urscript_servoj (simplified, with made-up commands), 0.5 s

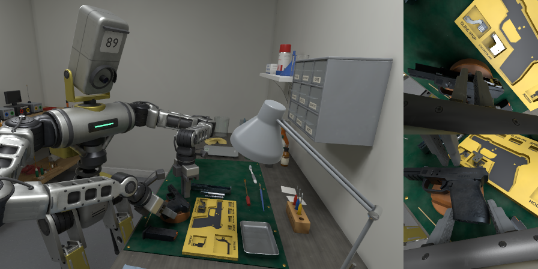R joints 79 39 -101 120 -113 34 9, 369 30 935, 14 70 -70, 98 -20 0, 57. L joints 75 41 -79 118 -99 97 137, 371 133 955, 0 1 -100, 88 -48 -1, 12. Torso joints 439. Base. Camera 842 -518 1401, -51 82 -27, 84 54 4
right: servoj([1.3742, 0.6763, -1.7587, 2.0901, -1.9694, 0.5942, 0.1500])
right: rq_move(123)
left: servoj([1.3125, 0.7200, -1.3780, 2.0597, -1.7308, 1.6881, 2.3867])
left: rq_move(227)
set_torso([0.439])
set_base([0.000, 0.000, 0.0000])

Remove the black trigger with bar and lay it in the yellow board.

right: servoj([1.3749, 0.6755, -1.7591, 2.0891, -1.9654, 0.5947, 0.1483])
right: rq_move(146)
left: servoj([1.2685, 0.7236, -1.4061, 2.0464, -1.7883, 1.6446, 2.3698])
set_base([0.000, 0.000, 0.0001])
